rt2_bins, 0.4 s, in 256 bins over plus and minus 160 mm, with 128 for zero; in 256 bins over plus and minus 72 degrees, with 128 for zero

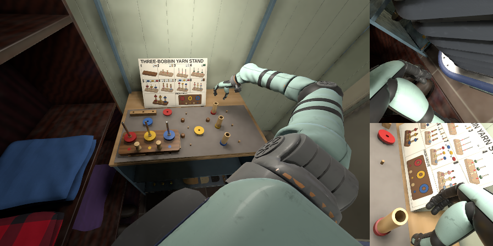R 447 -584 958, 0 0 -100, 97 25 0, 43, tips 13 12 104, 20 67 105, 5 68 106. L 39 246 467, -25 13 -96, -85 44 28, 81, tips 13 10 103, 18 -89 104, 3 -90 105. Base. Head -36 48. Camera 85 -48 1436, 50 -39 -77, -58 -81 3

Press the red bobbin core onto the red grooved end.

0 126 136 123 128 128 128 109 128 128 128 128 128 128 128 128 128 128 128 128 128 128 128 0 128 128 128 128 128 128 128 128 128 128 128 128 128 128
